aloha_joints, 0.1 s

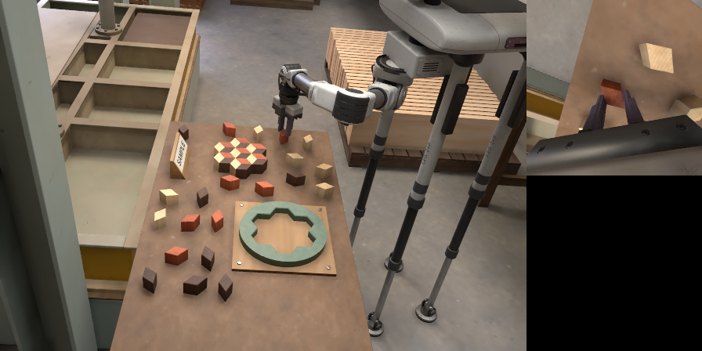R joints -46 105 92 136 81 78 70, 548 -125 45, 0 0 -100, -37 93 0, 30. Torso joints 616. Base. Camera 1164 1357 1020, -28 -75 -59, -95 29 9
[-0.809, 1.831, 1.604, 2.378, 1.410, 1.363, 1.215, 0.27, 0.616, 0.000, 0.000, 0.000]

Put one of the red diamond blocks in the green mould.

[-0.813, 1.836, 1.592, 2.379, 1.399, 1.368, 1.218, 0.00, 0.616, 0.000, 0.000, 0.000]
